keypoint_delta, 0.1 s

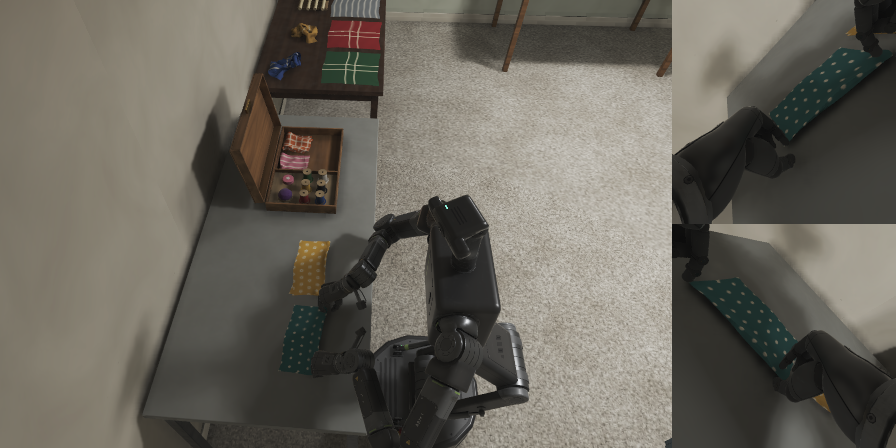R -50 1499 799, -9 100 -2, -99 -9 -13, 6, tips 15 32 124, 16 62 125, 7 43 74, -10 40 66, -22 39 60. L -66 1499 584, -9 100 3, 95 9 -29, 6, tips 15 -31 124, 15 -62 125, 6 -43 74, -10 -40 66, -21 -39 60. Base. Camera 2336, -1 78 62, 100 2 0

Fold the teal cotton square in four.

R497484500508499503500500500t500500500i500500500m500500500r500499500l500500500 L497484496509500497501500500t500500500i500500500m500500500r500500500l500500500 B500500500
